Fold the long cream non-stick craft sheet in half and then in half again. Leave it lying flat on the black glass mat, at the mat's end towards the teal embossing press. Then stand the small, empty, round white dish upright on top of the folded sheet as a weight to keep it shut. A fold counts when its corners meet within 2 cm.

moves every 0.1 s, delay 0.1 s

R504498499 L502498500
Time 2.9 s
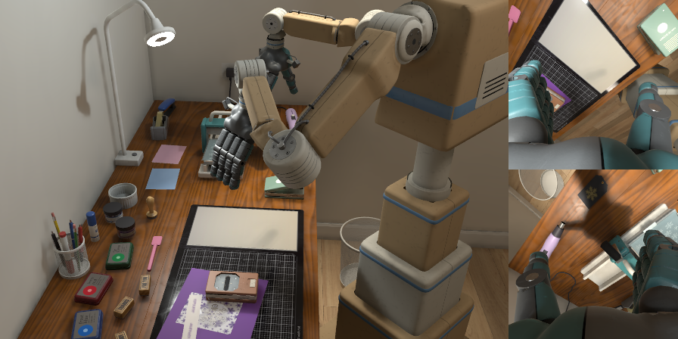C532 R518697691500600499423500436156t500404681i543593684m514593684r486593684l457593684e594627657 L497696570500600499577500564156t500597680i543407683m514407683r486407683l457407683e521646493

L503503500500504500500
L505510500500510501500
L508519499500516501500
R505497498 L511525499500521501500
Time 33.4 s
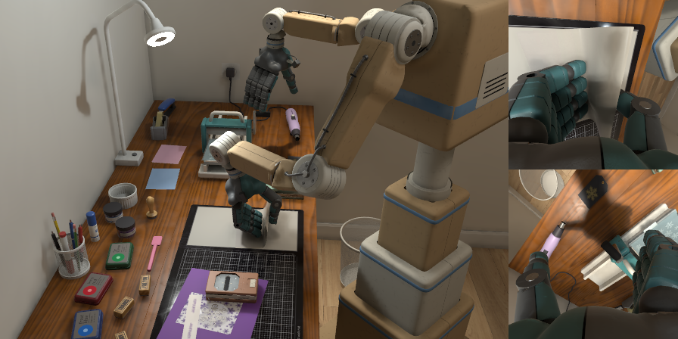C532 R518697691500600499423500436156t500404681i543593684m514593684r486593684l457593684e594626657 L507746571544590497590456495021t500526680i543479682m514479682r486479682l457479682e536670517

L501503500500499494500
L502502500t500494498
L503501500t500495499i500500501m500500501r500500501l500500501
L503500500501500499500
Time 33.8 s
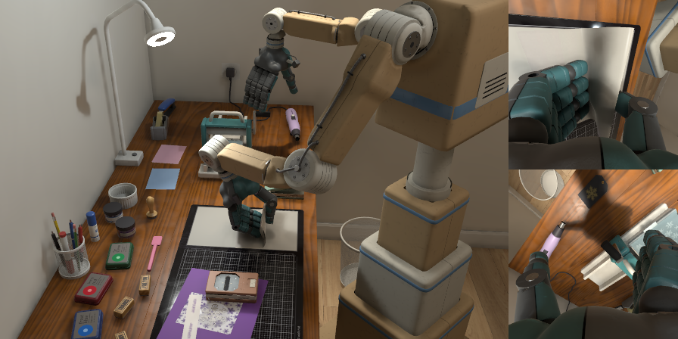C532 R518697691500600499423500436156t500404681i543593684m514593684r486593684l457593684e594626657 L506746571549587497587451496013t500520678i543481682m514481682r486481682l457481682e534670519

hold
Lt500499500
Lt500501501
hold
L503501500500499497500t500498500i500501500m500501500r500501500l500501500
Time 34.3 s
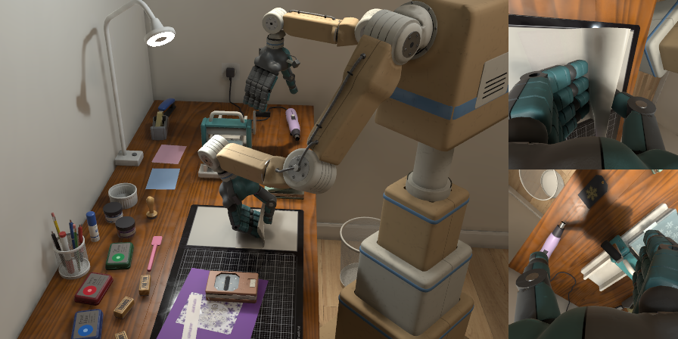C532 R518697691500600499423500436156t500404681i543593684m514593684r486593684l457593684e594626657 L506746571550587497587450495010t500518678i543481682m514481682r486481682l457481682e534669519

L502501500500499494500t500496499i500502500m500502500r500502500l500502500
L501501500500500492500
L500501500500500491500t500496499i500502500m500502500r500502500l500502500
L501502500500500491500t500496499
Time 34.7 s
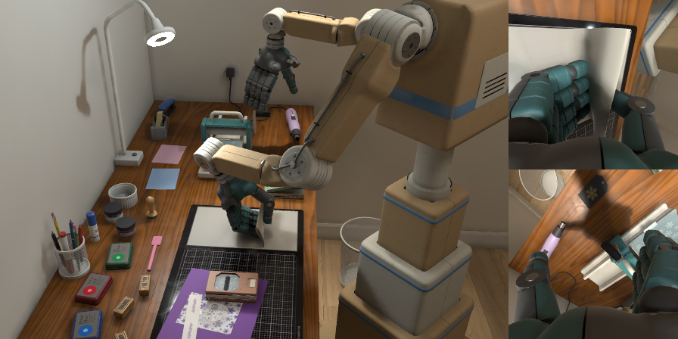C532 R518697691500600499423500436156t500404681i543593684m514593684r486593684l457593684e594626657 L505746571556583497583444496007t500516678i543483682m514483682r486483682l457483682e531669522

L502502500500500492500i500501500m500501500r500501500l500501500
L503501500500500494500
L504501500500500495500i500501500m500501500r500501500l500501500
L504500500t500498499
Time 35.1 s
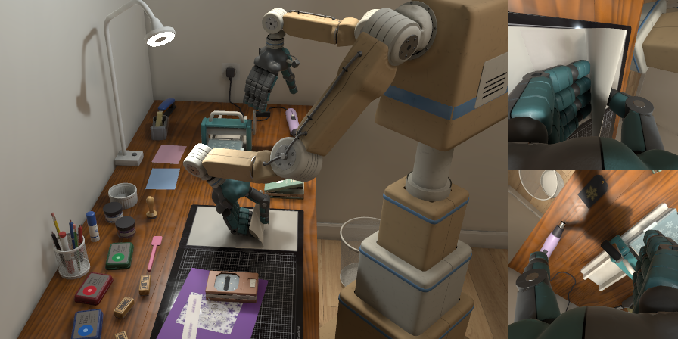C532 R518697691500600499423500436156t500404681i543593684m514593684r486593684l457593684e594627657 L504746571565576496576435496003t500514678i543485682m514485682r486485682l457485682e526667529

hold
hold
Lt500498500
hold
hold
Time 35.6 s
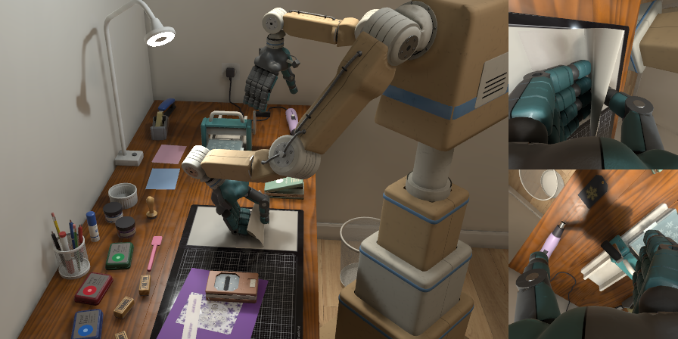C532 R518697691500600499423500436156t500404681i543593684m514593684r486593684l457593684e594627657 L505746571567574496574433496001t500513677i543486682m514486682r486486682l457486682e526667530

hold
Li500500501m500501501r500500501l500500501
L501498500t500499500m500500501
L500498500500500499500t500503501i500498501m500498501r500498501l500498501
L499498500t500509502i500495501m500495501r500495501l500495501
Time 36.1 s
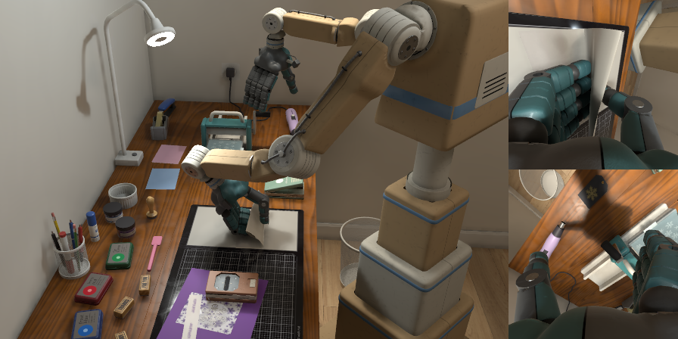C532 R518697691500600499423500436156t500404681i543593684m514593684r486593684l457593684e594626657 L504746571567574496574433496001t500513678i543486682m514486682r486486682l457486682e526667531

L498497500500499499500t500510502i500494501m500494501r500494501l500494501
L496497500t500511502i500493501m500493501r500493501l500493501
L495497500501500499500i500494501m500494501r500494501l500494501
L496498500t500504501i500494501m500494501r500494501l500494501
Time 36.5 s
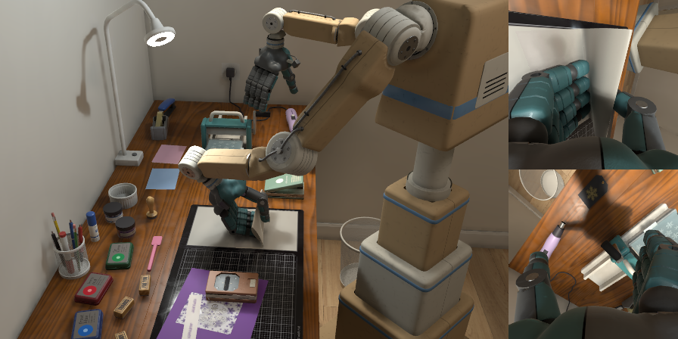C532 R518697691500600499423500436156t500404681i543593684m514593684r486593684l457593684e594626657 L503745571569572497572431496015t500522680i543482683m514482683r486482683l457482683e523665533

Lm500494502r500494502l500494502
Li500498501
hold
Lm500495502r500495502l500495502
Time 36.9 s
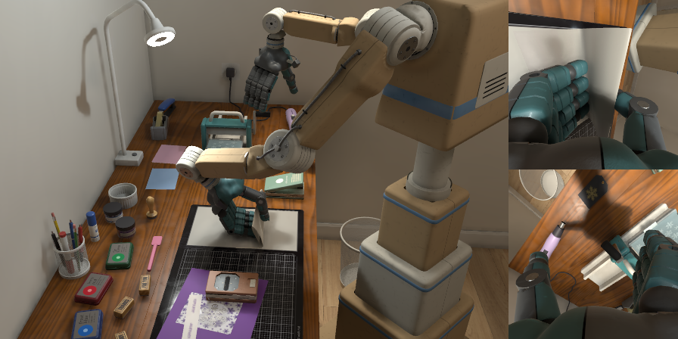C532 R518697691500600499423500436156t500404681i543593684m514593684r486593684l457593684e594626657 L502745571569572497572431496017t500524680i543481683m514481683r486481683l457481683e523665534

R504498498 L500500499m500495502r500495502l500495502
hold
Lm500494502r500494502l500494502
hold
L502500499500500504500t500502500i500497500m500491502r500491502l500491502
L505499499500500510500r500490502l500490502
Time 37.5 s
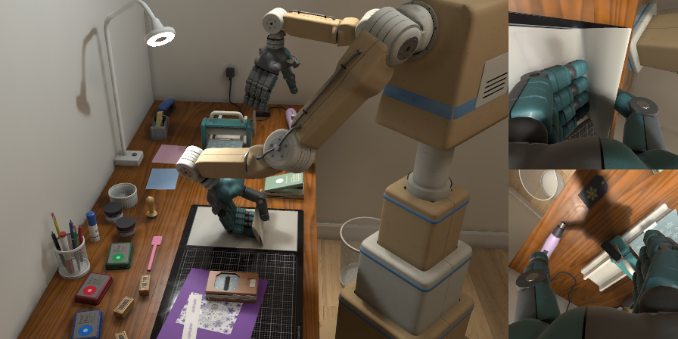C532 R518697691500600499423500436156t500404681i543593684m514593684r486593684l457593684e594626657 L502745571569573497572431497018t500524680i543480683m514480683r486481683l457480683e522664534

L508499499501501513500t500504500i500494500m500487501r500487501l500487501
L509499499501500513500i500494500m500488501r500488501l500488501
L509500499501500511500t500505500i500493500m500487501r500487501l500487501
L508500499501500510500i500494500m500487501r500487501l500487501
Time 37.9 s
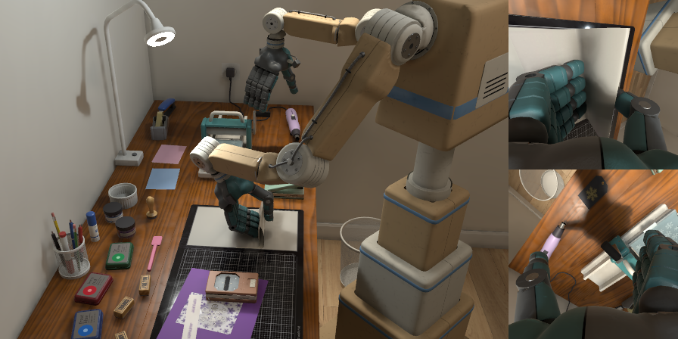C532 R519697691500600499423500436156t500404681i543593684m514593684r486593684l457593684e594626657 L505744571553585497585447496028t500527680i543474683m514474683r486474683l457474683e532669521

L508500499501500511500t500505500i500493500m500487501r500487501l500487501
L507499499501500513500i500497500
L505497499501500514500t500505500i500497500m500488501r500488501l500488501
L503496500501500513500i500501500
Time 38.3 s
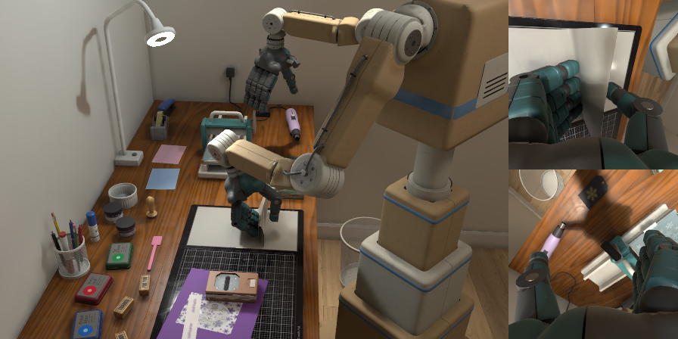C532 R518697691501600499423500436156t500404681i543593684m514593684r486593684l457593684e594626657 L507744571536593498593464495042t500532681i543464684m514464684r486464684l457464684e540671513

L502496500501500510500t500506500i500501500m500496500r500496500l500494500
L501496500501500506500m500502500r500502500l500501500
L499497500501500504500t500506500i500501500m500501500r500501500l500501500
L498498500500500504500
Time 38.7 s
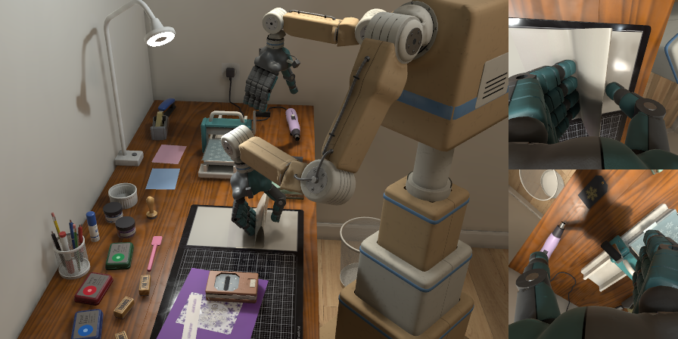C532 R518697691500600499423500436156t500404681i543593684m514593684r486593684l457593684e594626657 L506743571526596499596474495048t500536681i543462684m514462684r486462684l457462684e544672510

L499498500500500503500t500506500i500498500m500497500r500497500l500497500
L499497500500500503500
L499497500500500503500t500505500i500496500m500496500r500496500l500496500
L499498500500500503500t500505500i500496500m500496500r500496500l500496500
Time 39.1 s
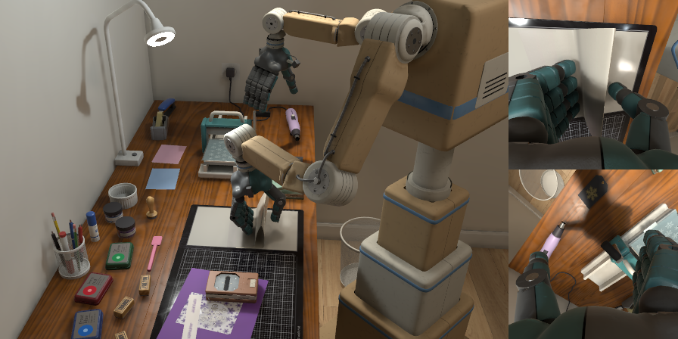C532 R518697691500600499423500436156t500404681i543593684m514593684r486593684l457593684e594626657 L505743571521598499598479495055t500542681i543460684m514460684r486460684l457460684e545672509

L499498500500500503500t500505500
L498498500t500506500i500496500m500496500r500496500l500496500
L498498500501500501500i500496500m500496500r500496500l500496500
L498498500t500506500i500495500m500495500r500495500l500495500
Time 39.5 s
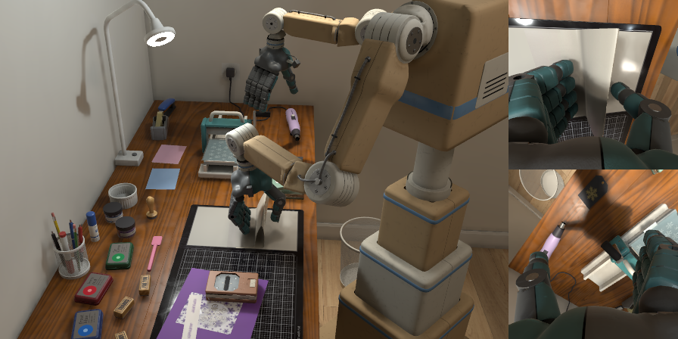C532 R519697691500600499423500436156t500404681i543593684m514593684r486593684l457593684e594626657 L504743571518598499598482495063t500546681i543457684m514457684r486457684l457457684e546672509

L499499499500500500500t500504500
L498499500500500499500t500506500i500495500m500495500r500495500l500495500
L498499500
L498499500500500498500t500507500i500494500m500494500r500494500l500494500
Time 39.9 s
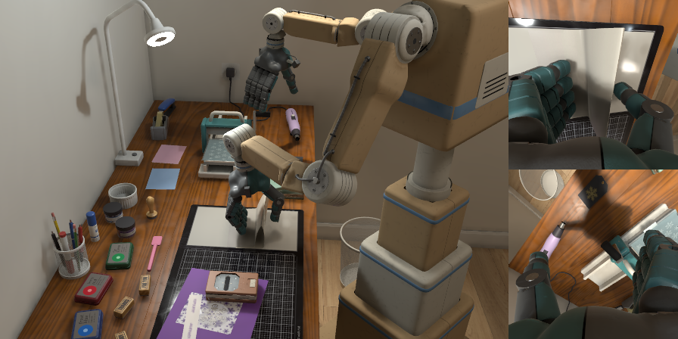C532 R518697691500600499423500436156t500404681i543593684m514593684r486593684l457593684e594626657 L502743571519598500598481495074t500551681i543451684m514451684r486451684l457451684e544671509

L499500500499500497500t500504500i500496500m500496500r500496500l500496500
L499502500499500495500t500506500i500494500m500494500r500494500l500494500
L499502500500500495500
hold
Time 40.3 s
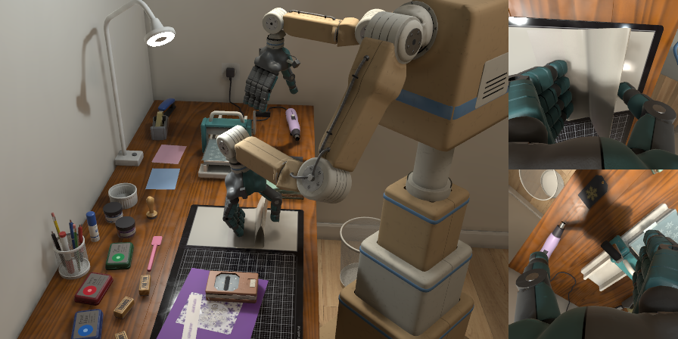C532 R518697691500600499423500436156t500404681i543593684m514593684r486593684l457593684e594626657 L501744571525597498597475495082t500555681i543448684m514448684r486448684l457448684e542671511

hold
L501501499r500496500l500496500
Lm500497500
Lt500499500i500499500m500498500r500497500l500497500
L502502499500501498500
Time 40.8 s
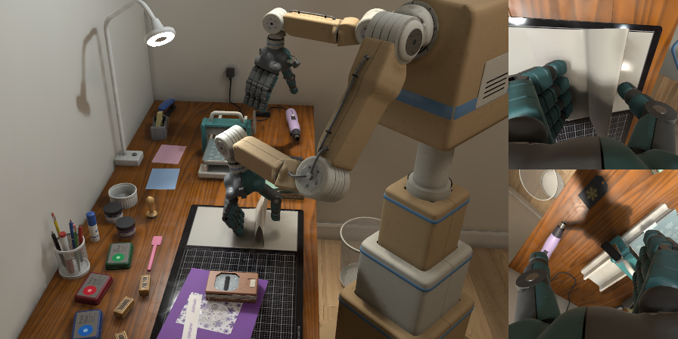C532 R519697691500600499423500436156t500404681i543593684m514593684r486593684l457593684e594626657 L501744572526597498597474495085t500558681i543447684m514447684r486447684l457447684e540671511

Li500501500m500500499r500500499l500500499
L503502499501500497500t500496500i500502500m500502500r500502500l500502500
L504503499t500496500i500503500m500503500r500503500l500503500
L505503499500500496500t500497499i500501500m500501500r500501500l500501500
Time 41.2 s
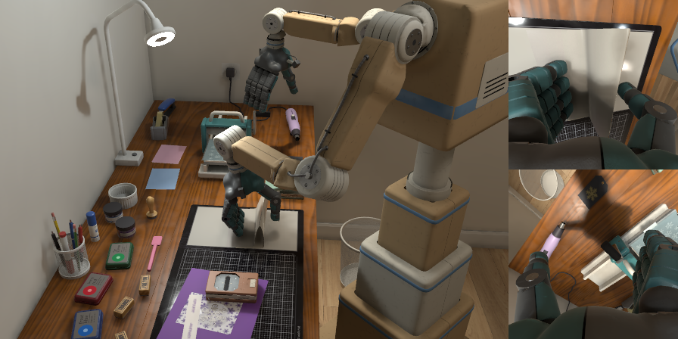C532 R518697691500600499423500436156t500404681i543593684m514593684r486593684l457593684e594626657 L501744571527596498596473495083t500556681i543448683m514448683r486448683l457448683e540670512

L506503499i500502500m500502500r500502500l500502500
L507503499501500495500i500501500m500501500r500501500l500501500
L507504499501500495500t500497500i500502500m500502500r500502500l500502500
L507504499500500495500l500501500
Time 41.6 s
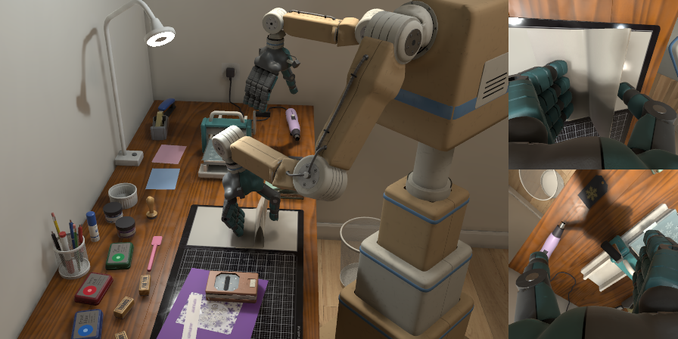C532 R518697691500600499423500436156t500404681i543593684m514593684r486593684l457593684e594626657 L501744571528596498596472495080t500554680i543448683m514448683r486448683l457448683e539670512

L507504499501500494500t500495500i500505500m500505500r500505500
L506504499501499494500t500495500
L505505499t500495501
Lt500495501i500505501m500505501r500505501
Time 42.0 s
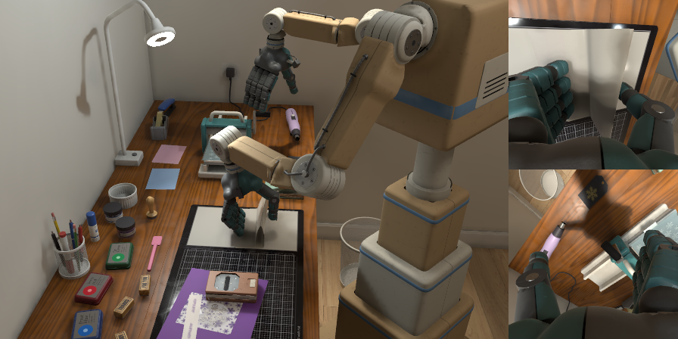C532 R518697691500600499423500436156t500404681i543593684m514593684r486593684l457593684e594626657 L501744572531595498595469495074t500550680i543450683m514450683r486450683l457450683e538670513

Li500505501m500505501r500505501l500498501
Lt500497500
Li500505500m500505500r500505500
Li500505500m500505500r500505500
hold
Lt500497500i500505500m500505500r500505500
L506502498l500496500
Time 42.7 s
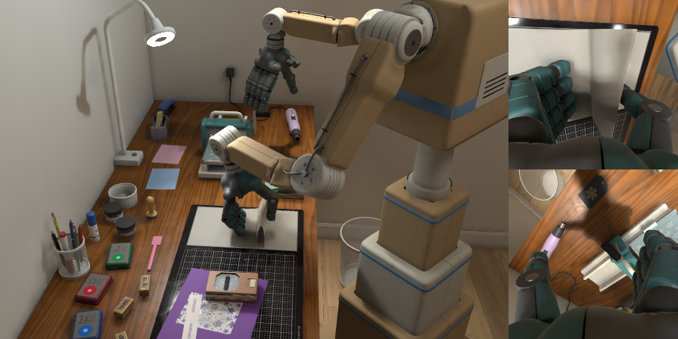C532 R518697691500600499423500436156t500404681i543593684m514593684r486593684l457593684e594626657 L501744572531595498595469495067t500546681i543453683m514453683r486453683l457453683e538670513

L506501498501500497500t500495500i500505500m500505500r500505500
L505500498i500505500m500505500r500505500
L504500499500499497500t500495500i500507500m500507500r500507500
L503500499500499496500i500505500m500505500r500505500
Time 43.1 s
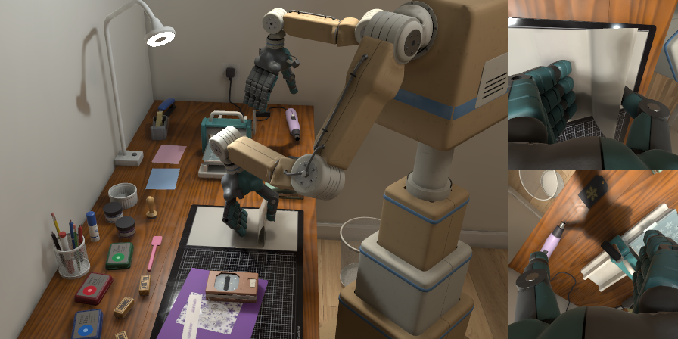C532 R518697691500600499423500436156t500404681i543593684m514593684r486593684l457593684e594626657 L502744571532595498595468495062t500542681i543455684m514455684r486455684l457455684e538670513

L502500499500500496500t500496500i500505500m500505500r500505500
L501501499500500495500i500505500m500505500r500505500
L500501499500499495500t500496500i500507500m500507500r500507500
L500502499501499494500i500505500m500505500r500505500
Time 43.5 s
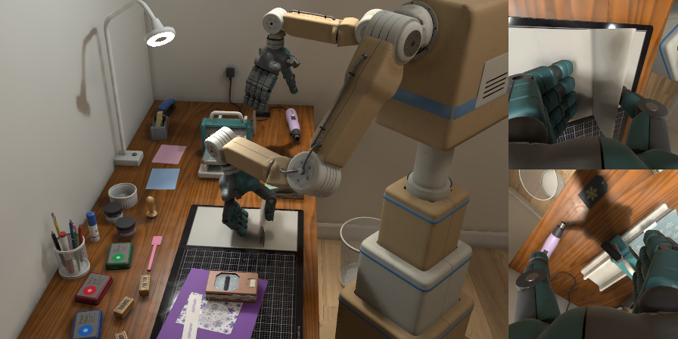C532 R518697691500600499423500436156t500404681i543593684m514593684r486593684l457593684e594626657 L501743571537593497593463495055t500539681i543458683m514458683r486458683l457458683e535669515

L500502499501500494500t500496500i500507500m500507500r500507500
L500502499500500493500i500505500m500505500r500505500
L500503499500500493500t500496499i500507500m500507500r500507500
L500502499500499493500t500499499l500494500
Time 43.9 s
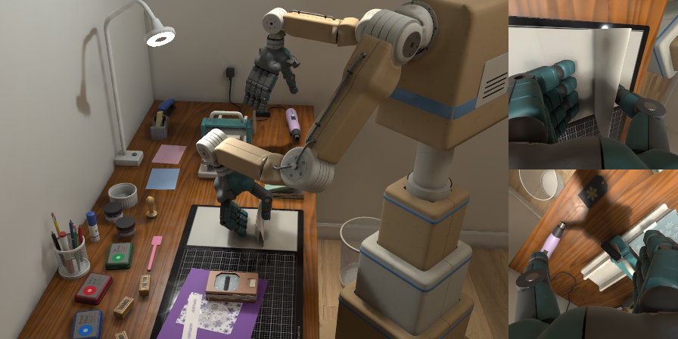C532 R518697691500600499423500436156t500404681i543593684m514593684r486593684l457593684e594626657 L499743572544590497590456495049t500536681i543461683m514461683r486461683l457461683e532668518

L500502499501499494500t500495499i500501500m500501500r500501500l500501500
L501503499501500497500t500492498i500502500m500502500r500502500l500502500
L502503499t500490498i500502500m500502500r500502500l500502500
L502502499t500491498i500502500m500502500r500502500l500502500
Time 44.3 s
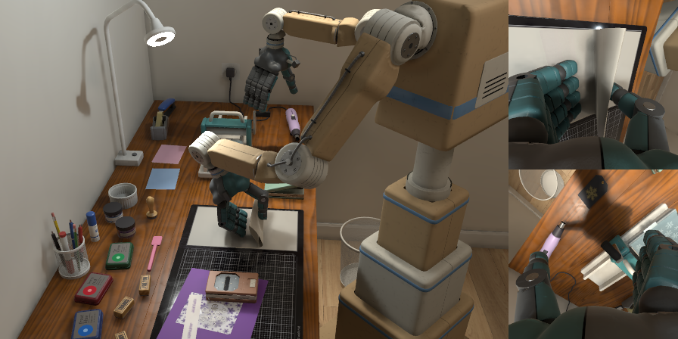C532 R518697691500600499423500436156t500404681i543593684m514593684r486593684l457593684e594627657 L498744572548588497588452495039t500530679i543465683m514465683r486465683l457465683e529667521

L503501499t500493499i500502500m500502500r500502500l500502500
L503500499t500494499i500502500m500503500r500503500l500502500
Li500503500l500503500
Lt500496499i500503500m500503500r500503500
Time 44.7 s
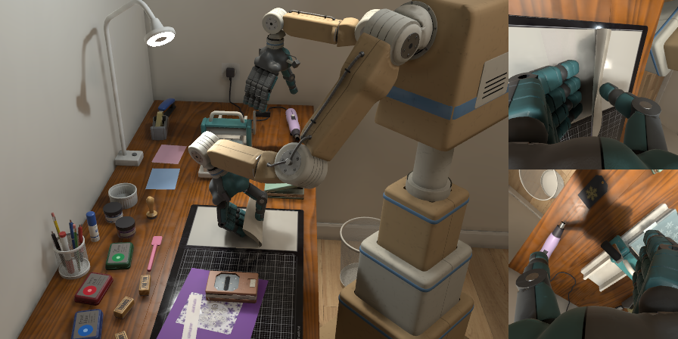C532 R518697691500600499423500436156t500404681i543593684m514593684r486593684l457593684e594627657 L498744572548588497588452495031t500524678i543467683m514467683r486467683l457467683e529667521

Lt500496499i500503500m500503500r500503500l500503500
hold
L502498500500500501500t500497500i500502500m500502500r500502500l500502500
L501497500500500506500t500497500i500502500m500502500r500502500l500502500
